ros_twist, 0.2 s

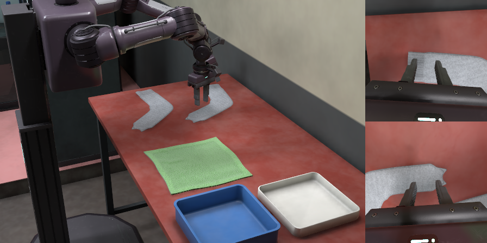R 536 -31 877, 0 0 -100, -91 -41 1, 40. L 713 206 861, 38 -6 -92, -14 -99 0, 37. Base. Camera -182 -1650 1693, 32 83 -46, 93 -37 -2

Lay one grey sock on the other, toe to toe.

right_twist: {linear: {x: -0.024, y: 0.019, z: -0.098}, angular: {x: 0.02, y: -0.02, z: 0.02}}
right_gripper: {position: 0.040}
left_twist: {linear: {x: -0.032, y: 0.011, z: -0.070}, angular: {x: 0.00, y: 0.00, z: 0.00}}
left_gripper: {position: 0.037}
cmd_vel: {linear: {x: 0.000, y: 0.000}, angular: {z: 0.00}}
